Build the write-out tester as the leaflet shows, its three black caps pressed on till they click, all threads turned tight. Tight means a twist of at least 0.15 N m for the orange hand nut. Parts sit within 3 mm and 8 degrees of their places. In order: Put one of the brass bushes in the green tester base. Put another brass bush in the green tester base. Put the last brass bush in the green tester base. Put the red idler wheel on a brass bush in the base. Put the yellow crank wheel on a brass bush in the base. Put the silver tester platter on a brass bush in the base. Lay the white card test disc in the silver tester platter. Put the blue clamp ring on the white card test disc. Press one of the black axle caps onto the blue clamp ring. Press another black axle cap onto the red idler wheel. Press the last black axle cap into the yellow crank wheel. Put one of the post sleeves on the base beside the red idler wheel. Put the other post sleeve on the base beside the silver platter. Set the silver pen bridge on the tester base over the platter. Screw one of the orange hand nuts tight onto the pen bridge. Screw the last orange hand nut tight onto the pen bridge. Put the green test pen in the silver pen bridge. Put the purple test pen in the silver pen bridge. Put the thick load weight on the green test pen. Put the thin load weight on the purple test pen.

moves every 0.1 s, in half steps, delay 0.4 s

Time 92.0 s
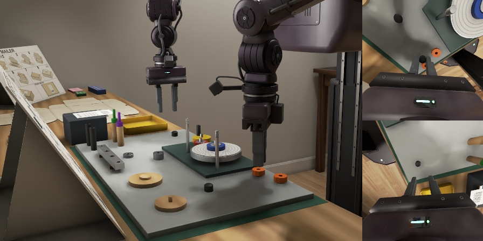C513 R487566560500600500403500477032e502468626 L534572460501600500535500594017e582473413

L456478579e429474563
L465490564e448488552
L481510537e470508530
L493522512
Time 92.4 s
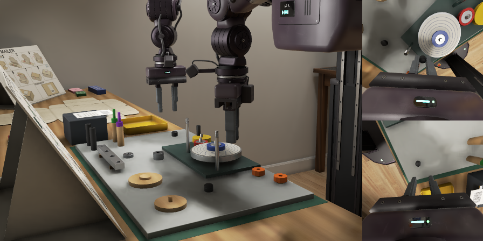C513 R487566560500600500403500476032e502467626 L523565481501600500535500594017e562468426

L500518500
L502506500500502502500
hold
L504498500
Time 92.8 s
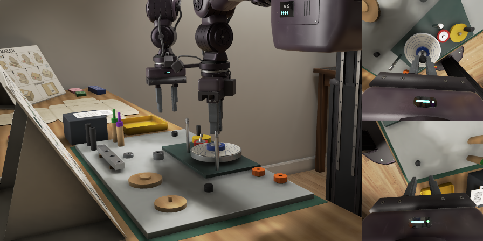C513 R487566560500600500403500477032e502467626 L518567491501600500535500594017e554469434

hold
hold
hold
hold
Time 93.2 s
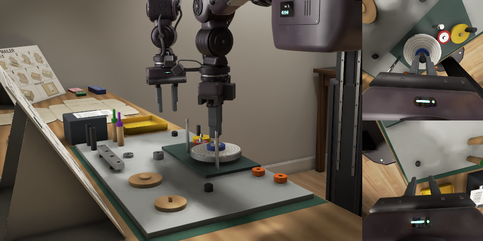C513 R487566560500600500403500476032e502467626 L518568491500600500536500593017e554469434

hold
L502500498
hold
hold
L504498498
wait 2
L502500498
L502504498
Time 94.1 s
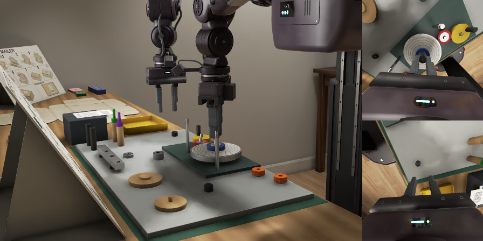C513 R487566560500600500403500476032e502467626 L518568490500600500536500593017e554469434

L502508500
L502508500
L504510498
L504510498
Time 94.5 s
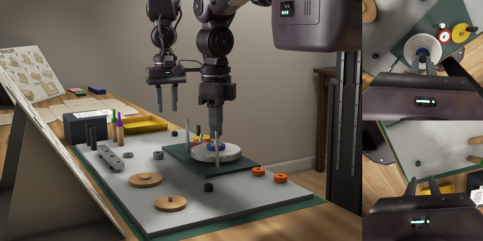C513 R487566560500600500403500476032e502467626 L518568490500600500536500593017e554469433

L502510500
L502510500
L502510498
L504512498
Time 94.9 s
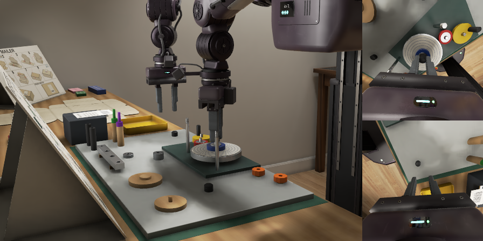C513 R487566560500600500403500476032e502467626 L518571490500600500536500593017e554471434

L504514498
L502500498
hold
hold
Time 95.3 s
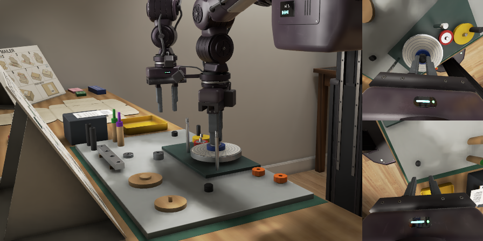C513 R487566560500600500403500476032e502467626 L518572490500600500536500593017e554472434

hold
hold
hold
L502500498500500500510
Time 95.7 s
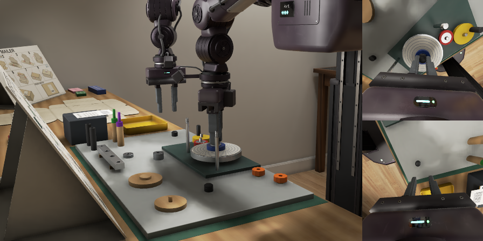C513 R487566560500600500403500476032e502467626 L518572490500600500536500593017e554472434

L504500498500500500508
hold
hold
hold
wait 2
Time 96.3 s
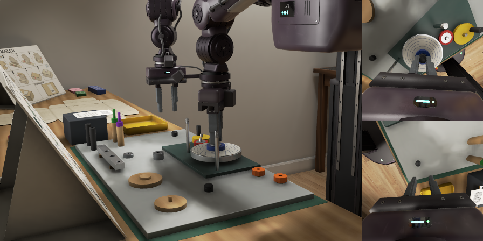C513 R487566560500600500403500476032e502467626 L518572490500600500536500593017e554472434

hold
hold
hold
L502476498
L501454492500500500507
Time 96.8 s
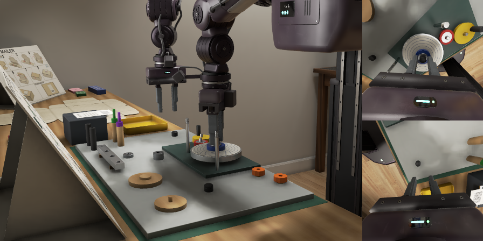C513 R487566560500600500403500476032e502467626 L518572490500600500536500593025e554472434

L498442468500502500500e523452484
L494440441500506500500e536436478
L490454421500510500500e544456469
L488474409502510500500e547480465
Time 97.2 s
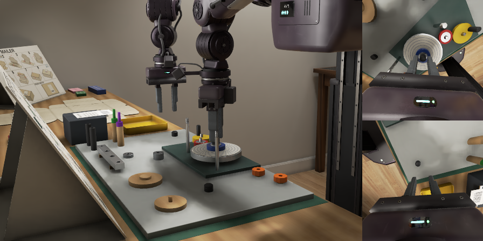C513 R487566560500600500403500476032e502467626 L518567490500600500536500593025e555469433

L487492403500510500500
L487508405500510500500
L490534417500510500500
L491560427498508500500
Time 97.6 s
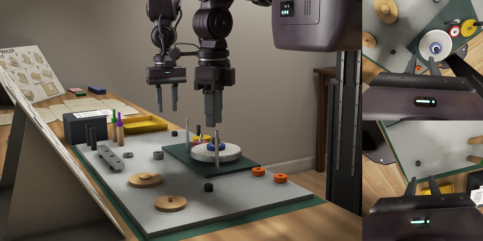C513 R487566560500600500403500476032e502467626 L516557476500600500541500591032e562460428

L492572437498508500500
L494572449500506502500
L498556470
L501538488
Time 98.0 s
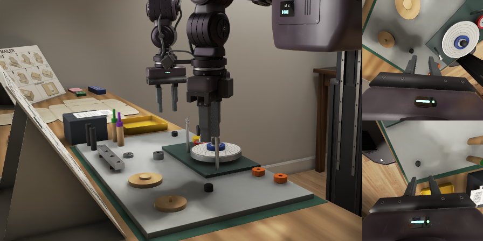C513 R487566560500600500403500476032e502467626 L512564454501600500548499588032e570463421

L502518498
hold
hold
hold
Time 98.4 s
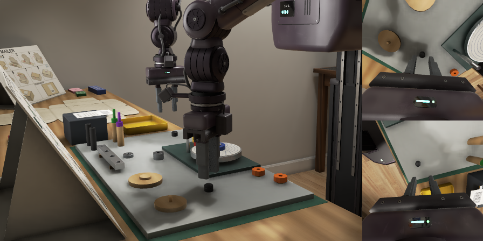C513 R487566560500600500403500476032e502467626 L511576447500600501551499586032e570469420

hold
L502510500500502500500
L502520502
L504520502
L502516500
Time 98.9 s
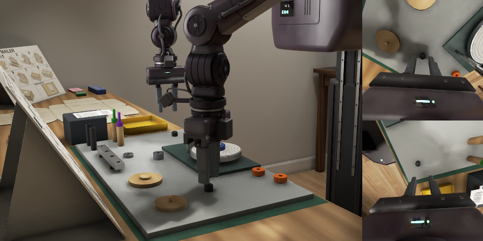C513 R487566560500600500403500476032e502467626 L511578447500600500550500586032e569470420

L502510500
hold
hold
L502498500500500500468
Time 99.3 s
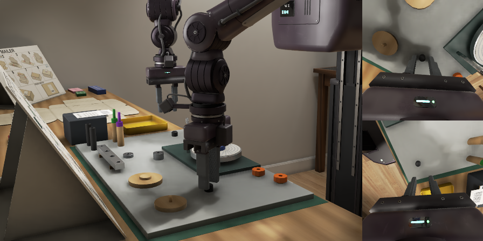C513 R487566560500600500403500476032e502467626 L511582447500600500551500586032e568472421

hold
hold
hold
hold
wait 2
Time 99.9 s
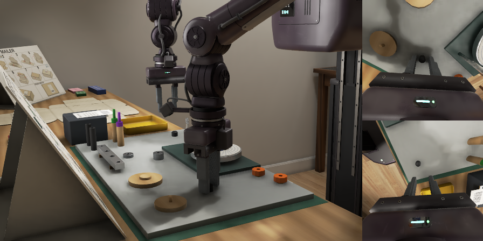C513 R487566560500600500403500476032e502467626 L511583447500600500551500586032e568473421

hold
L501474508500504500500
L501448518500508500500
L501428538500518500500
L502418560500530500500
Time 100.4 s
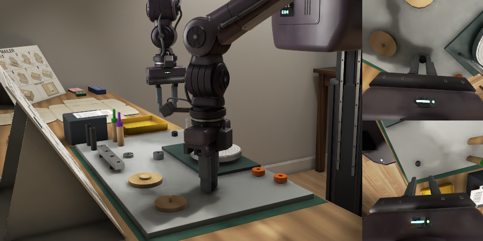C513 R487566560500600500403500476032e502467626 L511583447500600500551500586017e568473421

L501416570500534500500e482452523
L499424570500534500500e478452528
L499450570500534500500
L501480572500536498500
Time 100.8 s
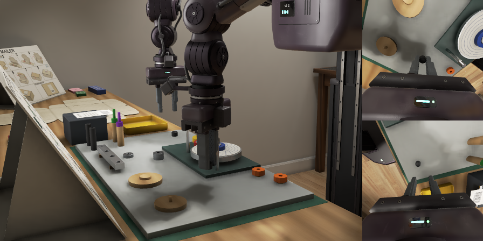C513 R487566560500600500403500476032e502467626 L511568456500600500563500578017e568465422

L501498572500536498500
L501504574500536500500
L501504574502536502500
L501502574502536500500e463496545
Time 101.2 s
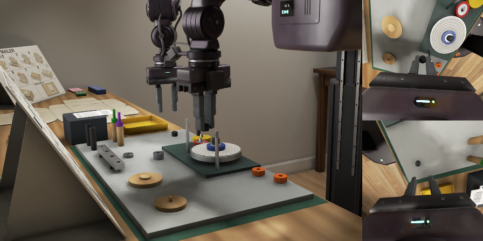C513 R487566560500600500403500477032e502467626 L510557472500600500582500558017e563458428

L501504572500536500500e460494553
L499504572500536502500
L499504570500536502500
L499508564500532500500
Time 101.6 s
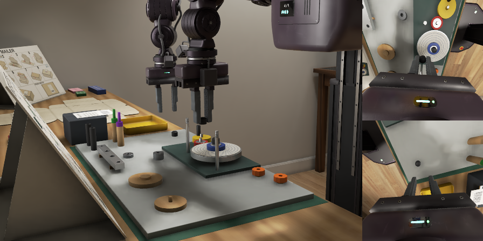C513 R487566560500600500403500476032e502467626 L510558488500600500595499533017e554457437

L501530548502524500500
L502552530502516500500
L503552514
L504540502
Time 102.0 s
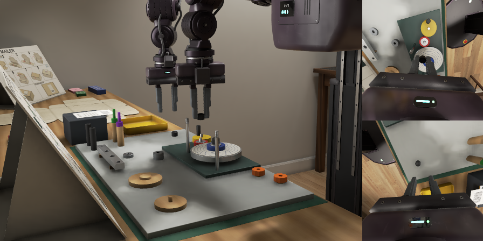C513 R487566560500600500403500476032e502467626 L510559504500600500600500506017e547458449

L504522498500500502500
hold
hold
hold
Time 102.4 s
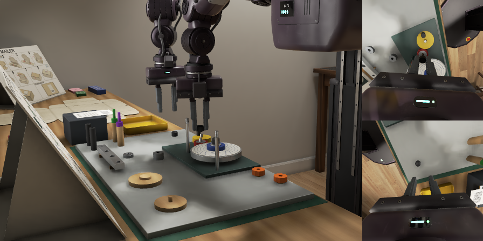C513 R487566560500600500403500476032e502467626 L510570509501600501600499499017e543464453

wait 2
L502502498
L502504498
L502508498e498500506
L502510498
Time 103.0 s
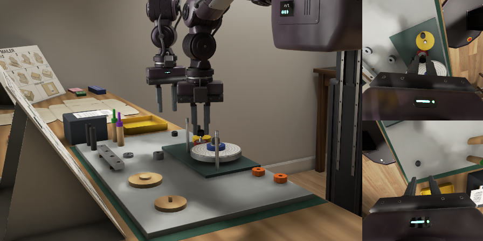C513 R487566560500600500403500476032e502467626 L510571508500600500600500499017e543465453

L502510500
L504510500
L504510500
L502510498
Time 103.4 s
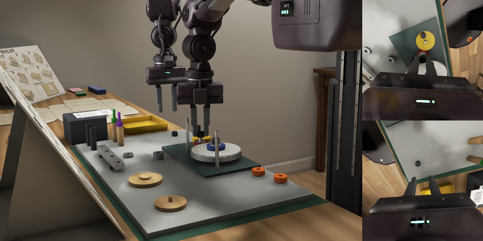C513 R487566560500600500403500476032e502467626 L510572508500600500600500499017e543465453

L502512498
L504516498
hold
L502500498
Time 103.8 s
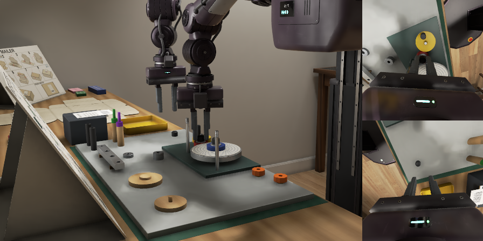C513 R487566560500600500403500476032e502467626 L510574508500600500600500499017e542466454

hold
hold
hold
hold
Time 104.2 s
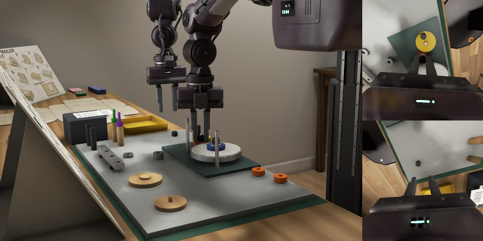C513 R487566560500600500403500476032e502467626 L510575508499600500600501499017e542466454

hold
L502500498500500500510
L504500498500500500508
hold
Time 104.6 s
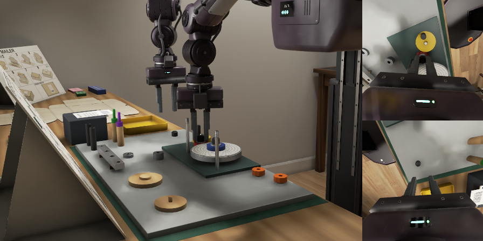C513 R487566560500600500403500476032e502467626 L510575508500600500600500499017e542466454

hold
hold
L502498500
hold
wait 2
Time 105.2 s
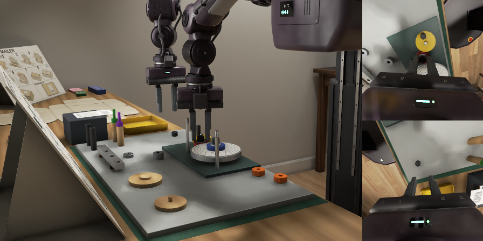C513 R487566560500600500403500476032e502467626 L510575508500600500600500499027e542466453

hold
hold
L502474498
L502448498
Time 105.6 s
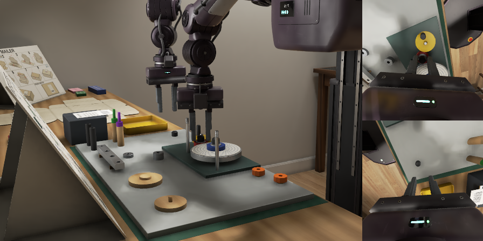C513 R487566560500600500403500476032e502467626 L510575508500600500600500499025e542466454

L504424500
L504412494500498500517
L514430477500490500500
L523458456500482500500e529476464
L533480434500474500500e538484449
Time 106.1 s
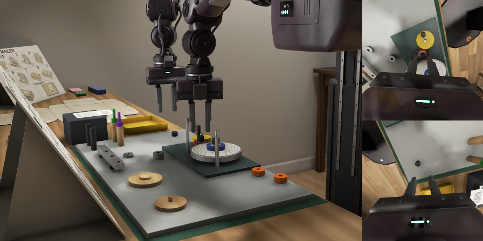C513 R487566560500600500403500476032e502467626 L510567508500600500600500499025e543463452

L540490421500468500500
L542494415500466500500
L544494413500464498500
L544494415500464498500
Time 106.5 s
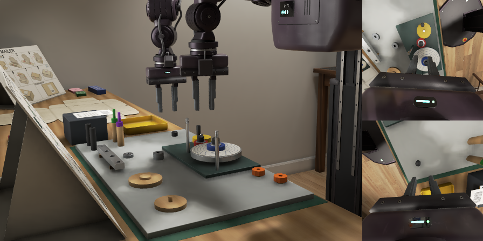C513 R487566560500600500403500476032e502467626 L514554499500600500599500512039e552454442

L542494415500466500500e570500447
L542494415500466500500
L542494415500464500500
L542494415500464500500
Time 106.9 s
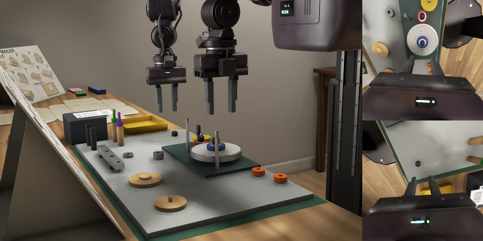C513 R487566560500600500403500476032e502467626 L523552480500600500592500539042e566455426

L544494415498466498500
L542494415498466498500e580508472
R502498500 L542494415500464500500e584510478
R506492496500502500500 L542492417500464500500
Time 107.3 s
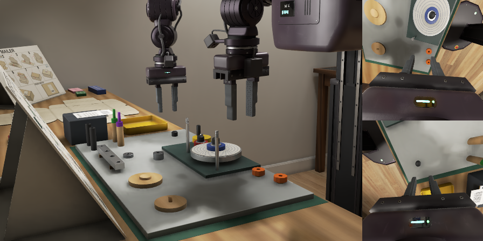C513 R487566560500600500403500476032e502467626 L532551461499600501578500562042e585457415

R513494489500504500500 L542494415498466500500
R522524475500508500500 L540494417498466500500
R526556468500510500500 L538494422500468500500
R520558477500508500500 L528496442500476500500
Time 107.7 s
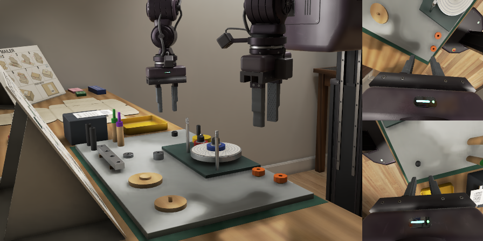C513 R487566560500600500403500477032e502467626 L540550444500600501561500579042e599459410

R509542491 L519498465498484498500
R502522500 L511496487
hold
hold
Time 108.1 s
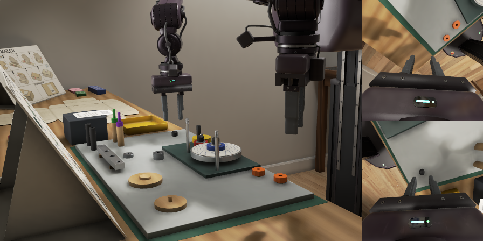C513 R492575554500600500401500483032e498471619 L548549425499600501538499592042e619466408

hold
hold
hold
hold
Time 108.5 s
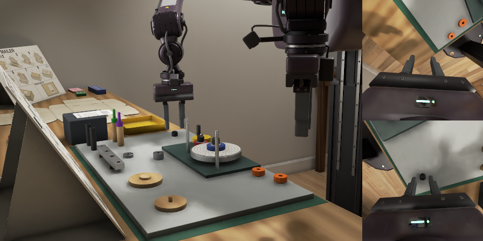C513 R492578554500600500401500483032e497472618 L549549423500600500535500594042e620467408

L500498502
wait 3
R502510502
R502520504
R502522502e496522494
R500518502e498522498
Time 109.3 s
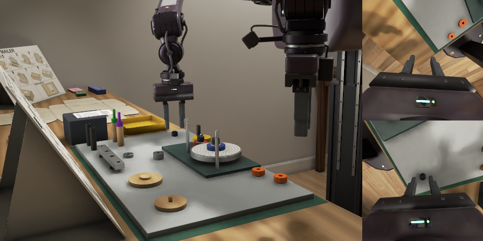C513 R492578554500600500401500483032e497472618 L549549423500600500535500594042e619467408

R500510502 L502498502
hold
hold
R502500502500500502468
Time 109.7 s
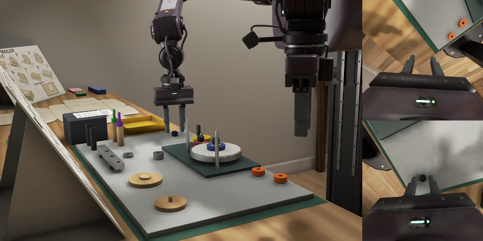C513 R492582554500600500401500483032e497476618 L549549423500600500535500594042e619467408

R502500502
hold
hold
hold
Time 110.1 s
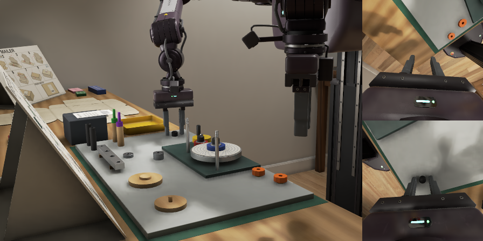C513 R492583554500600500401500483032e497476618 L549549423500600500535500594042e619467408

hold
hold
hold
R504480494
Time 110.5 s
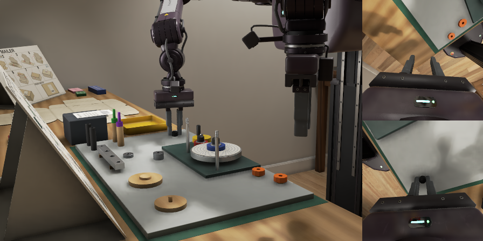C513 R492583554499600500401499483017e497476618 L549549423500600500535500594042e619467408

R511462483
R525458458
R537458434
R544460423
R546460419500500498500e478482414
R546464419e482482413 Le496492500
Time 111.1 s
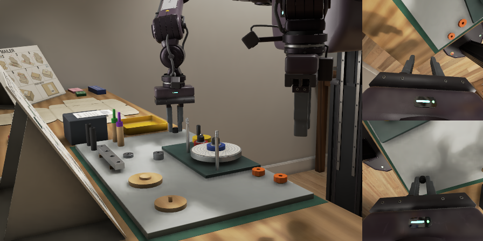C513 R494577551499600500401499484017e496474615 L549549423500600500535500594042e619467408

R544470423e488488415
R537488434
R528506450
R516520473
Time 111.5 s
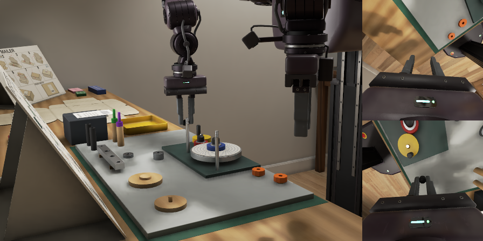C513 R503569533500600500401500483017e491470597 L549549423501600500535500594042e619467409

R507526492
R502518502
hold
hold
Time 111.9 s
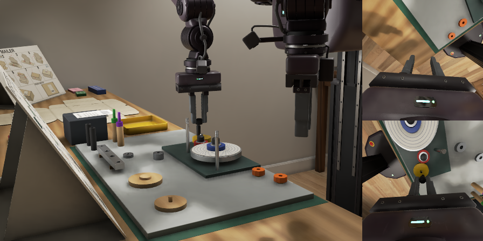C513 R510568519500600500401500483017e490472584 L549549423500600500535500594042e619466409

hold
hold
hold
hold
